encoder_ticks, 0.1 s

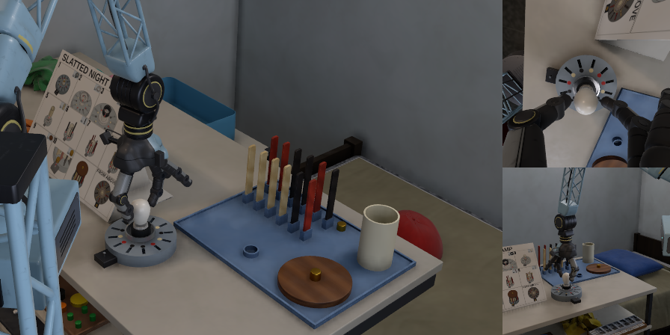R joints 6 52 -8 114 23 16 -1, 619 -126 111, -1 0 -100, 85 -53 -1, 53, tips 0 -39 176, 30 125 157, 0 37 178, -30 125 157. Torso joints 728. Base. Camera -799 -397 1053, 86 2 -51, 5 -100 5
2112,2641,1953,3342,2315,2232,2033,53,0,-39,176,30,125,157,0,37,178,-30,125,157,728,0,0,2048

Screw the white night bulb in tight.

2113,2641,1954,3343,2315,2232,2033,51,0,-38,176,30,124,157,0,35,178,-30,124,157,728,0,0,2048
